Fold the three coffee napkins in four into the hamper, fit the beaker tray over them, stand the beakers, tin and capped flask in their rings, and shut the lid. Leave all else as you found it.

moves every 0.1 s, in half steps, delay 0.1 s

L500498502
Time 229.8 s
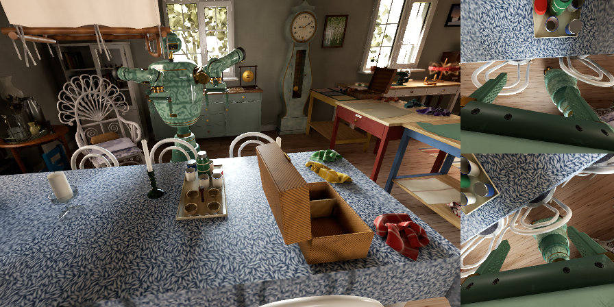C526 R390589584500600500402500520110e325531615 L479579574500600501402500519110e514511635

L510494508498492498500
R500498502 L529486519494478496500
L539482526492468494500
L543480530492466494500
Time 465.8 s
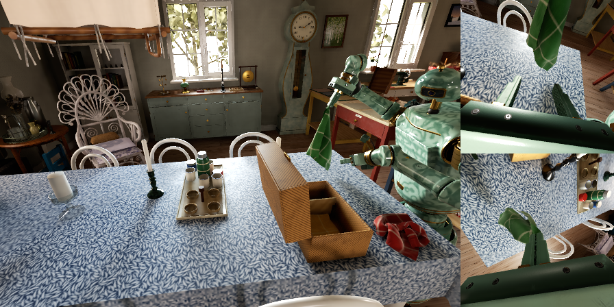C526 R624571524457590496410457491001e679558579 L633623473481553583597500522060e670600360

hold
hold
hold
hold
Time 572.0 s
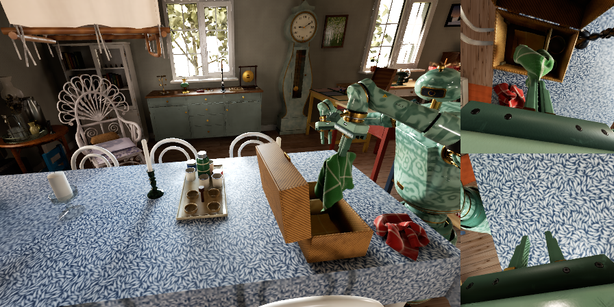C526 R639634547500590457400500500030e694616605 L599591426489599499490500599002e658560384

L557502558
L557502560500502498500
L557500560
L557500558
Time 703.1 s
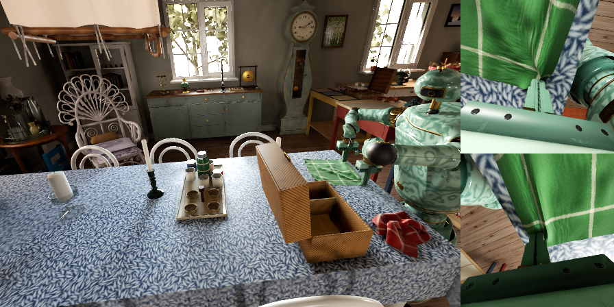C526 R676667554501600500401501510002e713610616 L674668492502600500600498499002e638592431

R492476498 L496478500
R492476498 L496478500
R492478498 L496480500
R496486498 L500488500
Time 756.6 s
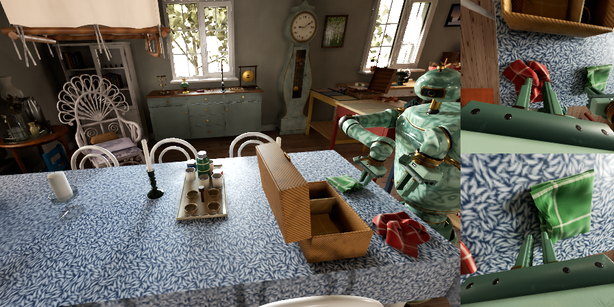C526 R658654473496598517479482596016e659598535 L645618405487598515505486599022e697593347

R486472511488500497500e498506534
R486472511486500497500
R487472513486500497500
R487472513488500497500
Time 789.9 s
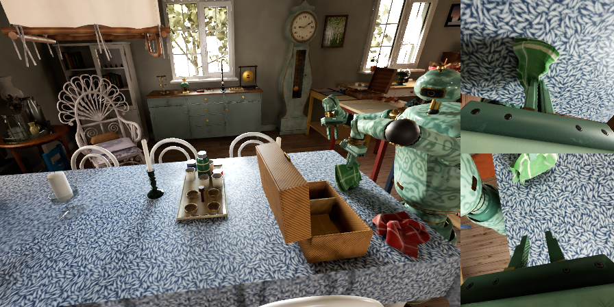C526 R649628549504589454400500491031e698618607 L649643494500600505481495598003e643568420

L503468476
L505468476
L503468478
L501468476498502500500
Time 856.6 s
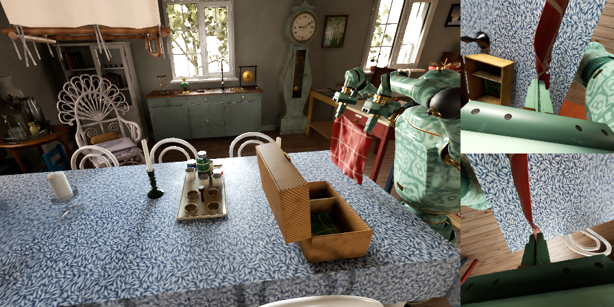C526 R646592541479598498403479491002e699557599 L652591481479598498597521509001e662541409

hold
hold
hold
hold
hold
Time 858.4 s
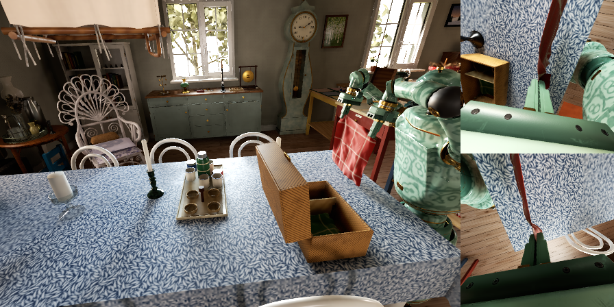C526 R655594543478598498403478491002e704558603 L660599482478597498597523509001e661541411

R512518501 L512522501
R506522500 L508522500500500498500
R504522500500500498500 L504522500500500496500
R494526498500500496500 L492526498500500494500
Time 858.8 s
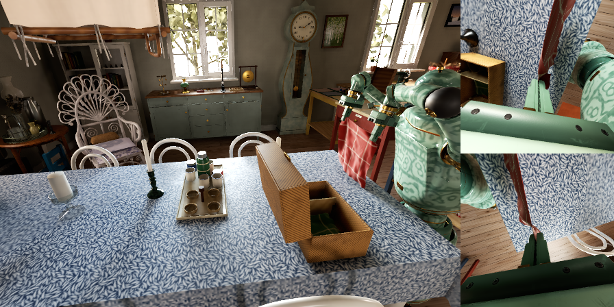C526 R656598543479598498403478491002e705560604 L662604482478598498597522509001e661542412

R482528499502498494500 L480528497500500494500
R472530497502498494500e478506491 L472530497502500494500e472536493
R472530497500500494500 L472530497502500494500e474534493
R476530497500500494500 L474528497502500494500e476534493
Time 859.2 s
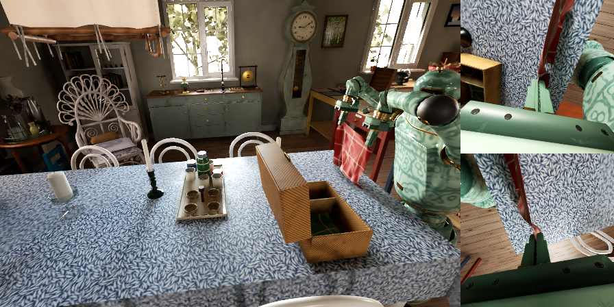C526 R652604543483599498402483491002e701562603 L657610482483598498598517509001e656547412

R476528497500500496500 L476528497500500494500
R472530495502500494500 L472530495500500494500
R470530495502500494500 L468532495502500494500
R468530495500500494500 L468532495502500494500
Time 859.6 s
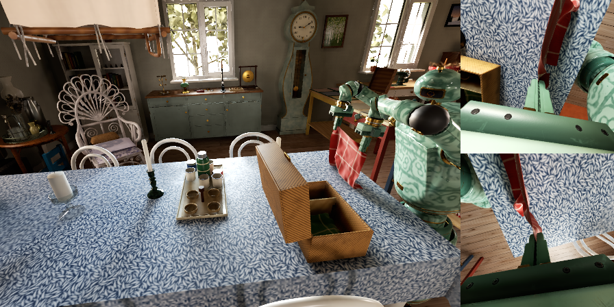C526 R645612542489599499401489491002e694565600 L650618481488599499599512509001e650556410

R468530495500500494500 L468530497502500494500
R468532497502500494500 L468530497502500494500
R468532497502500494500 L468530495500500494500
R468530495500500494500 L468530495500500492500
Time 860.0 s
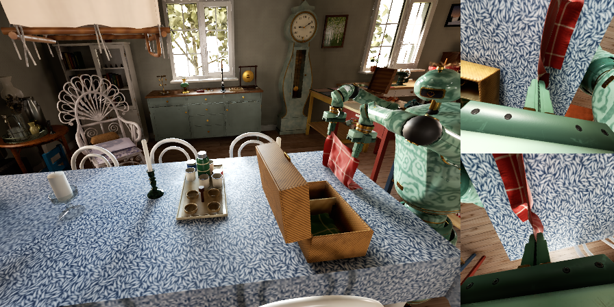C526 R638618542493600500401493491002e689568598 L644624480493600499599507509001e647562409

R470530495500500494500 L468530497502500492500
R470530495502500494500 L468532497502500494500
R468530497502500494500 L468530495502500494500
R468530497 L468528495
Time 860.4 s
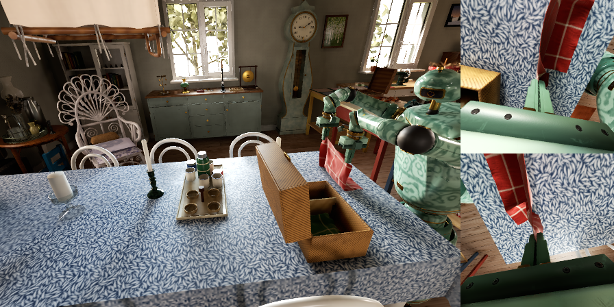C526 R631625541499600500400499491002e683572594 L637631480499600500600502509001e644569408

R468528495 L468528495
R468526495 L468528497
R466526496 L468526497
R466528496500500500500 L468526495
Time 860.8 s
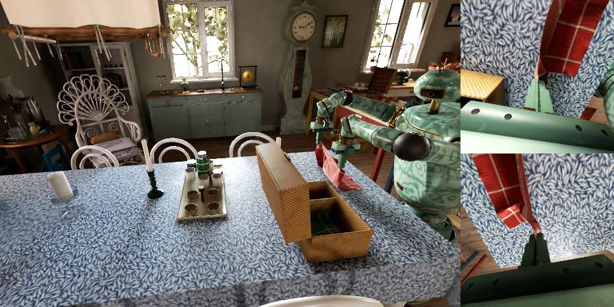C526 R624631540500600500400500491002e677576590 L630637479500600500600500509001e642575408

R468526495 L468528495
R468526497 L468528495
R468526495 L468526497
R466528496 L468526497
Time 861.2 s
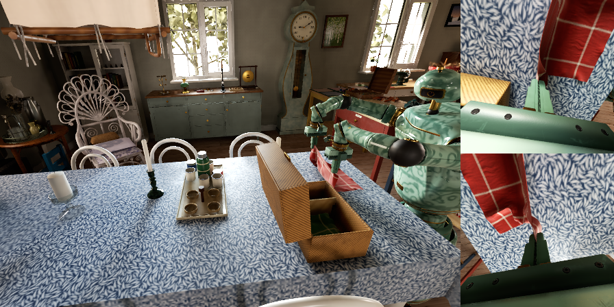C526 R617637540501600500400501491002e673581586 L622643478500600500600500509001e641581408

R470526497 L470526497
R482514499 L482516499
R494504498
hold
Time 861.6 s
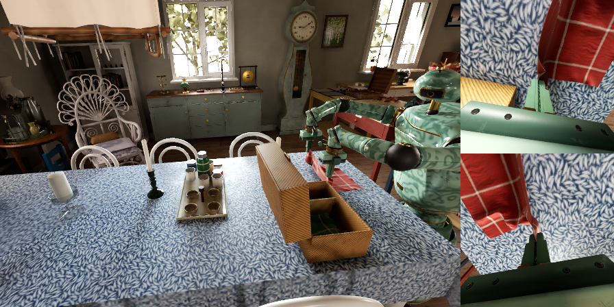C526 R611642539500600500400500491002e669585581 L617648478500600500600500509001e640585409

R502498500
hold
hold
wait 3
R498500500506500500500 L500498500
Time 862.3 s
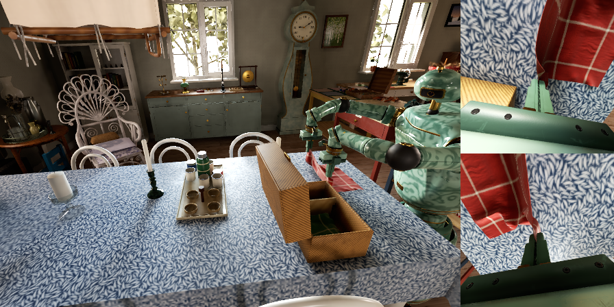C526 R611642539500600500400500491002e670585582 L617648478499600500600501509001e640585409

R496500502512500501500 L498498500500498500500
R494502502516500501500 L498500500
R494502502518500501500
R494502502518498503500 L500500500
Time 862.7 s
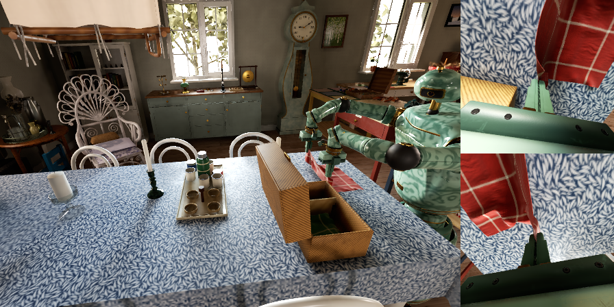C526 R610643540499599511400500491002e667583577 L617648478500600500600500510001e640585410

R494502502516500503500
R494502502516500501500 L500500500
R494500502514500501500
R498500502510500502500 L500500500
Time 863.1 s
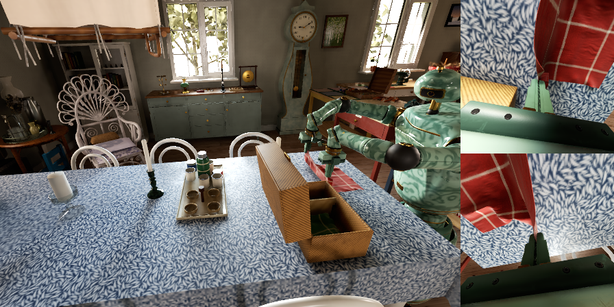C526 R608643540498597522400500491002e666582573 L616648478499600500600501510001e640585410

hold
R502498500
hold
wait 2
R516498501498500502500 L514496501500500502500
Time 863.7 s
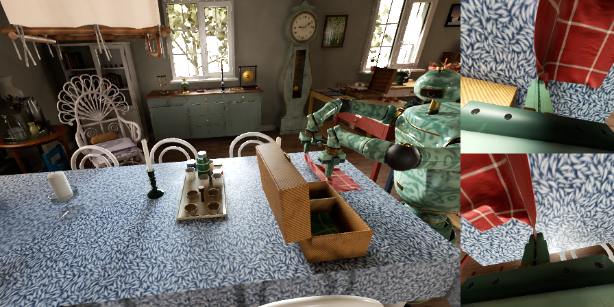C526 R608643540498597524400500491002e665582572 L616648478499600500600501510001e640585410

R530496503498500504500 L526496503498500504500
R536492504500500506500 L532494503498500506500
R536492504500500506500 L530494503
R536492502498500504500 L528496503500500504500
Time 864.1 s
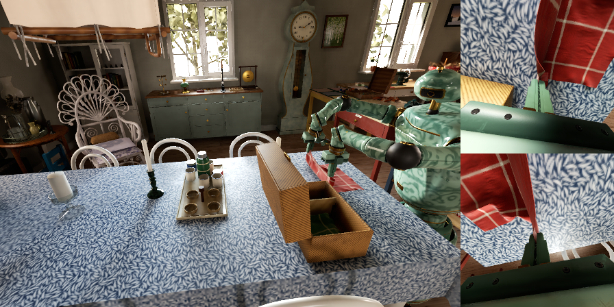C526 R613643541494597524400497491002e668580577 L621648479497600499600503509001e640584409

R536494504498500504500 L530498503500500506500
R536500504500500506500 L534500502498500508500
R538506502500500508500 L534504502498500508500
R538508504498500508500 L536508504498500508500
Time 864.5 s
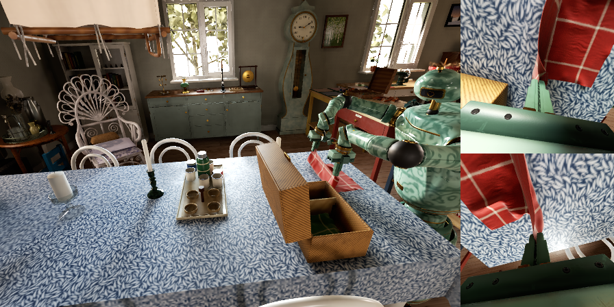C526 R621642542489597523401491491002e673578585 L628647479491600499599509509001e640581409

R538510504498500508500 L536510504498500508500
R538510504498500508500 L536508504500500508500
R538510504498500508500 L534508502500500508500
R532514505500500508500 L530512503498500508500
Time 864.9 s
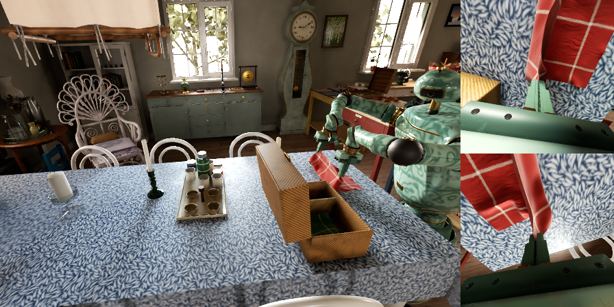C526 R628644542483596523402485491002e676578589 L635649480486599499599514509001e640580410

R526518503500500506500 L524516503498500506500
R524520501500500506500 L522516503500500504500
R524520501498498506500 L522516501500500504500
R524520503498498506500 L522516501500500506500
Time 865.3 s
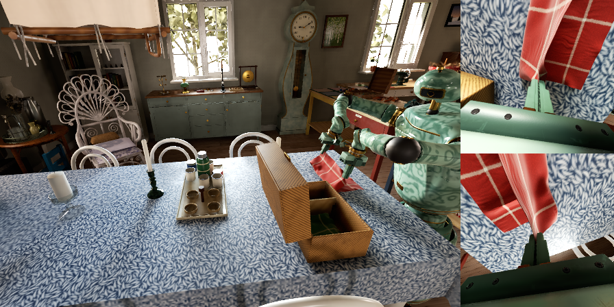C526 R634648543478595523402480491002e679580593 L640653480481598498598519509001e640580412

R524520503500500506500 L522518503500500506500
R524520503500500506500 L520518503498500506500
R524518501498500506500 L520516503498500506500
R522518503498500506500 L520514503500500506500
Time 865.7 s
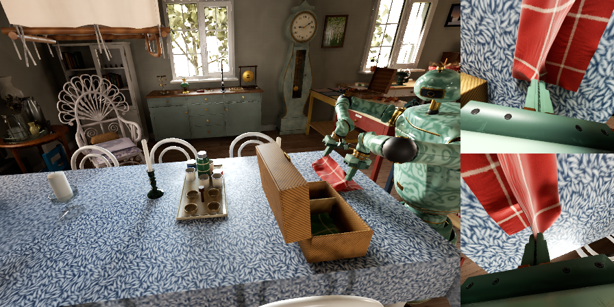C526 R639652543474594522404475491002e681583596 L645657481477597498597524509001e639581415

R518518503498500508500 L518516501500500504500
R516518501500500510500 L516516501
R516518501501500512500e504508508 L516514501498502504500
R514518501499500512500 L516512501
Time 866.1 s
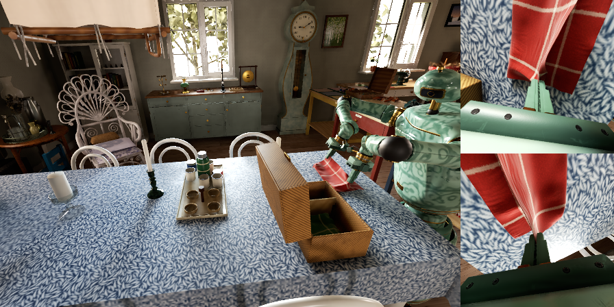C526 R643657544469592521405470491002e682586598 L648660481474596498596526509001e639582419

R516518503498500510500 L516512501500500504500
R516518501498500510500 L516514503
R514516501498500510500 L514514503500500504500
R510508502 L510508502
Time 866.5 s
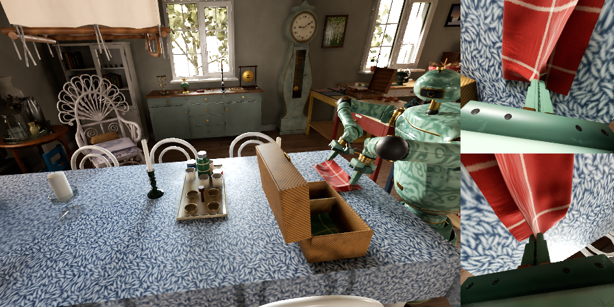C526 R647661544461590521408462491002e683588600 L652663482471596497595529508001e639583422

R504502500500500502500
hold
hold
hold
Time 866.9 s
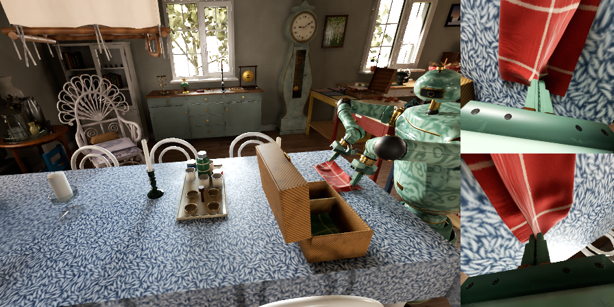C526 R648662544459589520409460491002e684590600 L653664482470595497595530508001e639584424

hold
R502498500
R504500500 L502500500
R508504502 L508500500500498496500
R510508502500500502500 L514502501500500492500
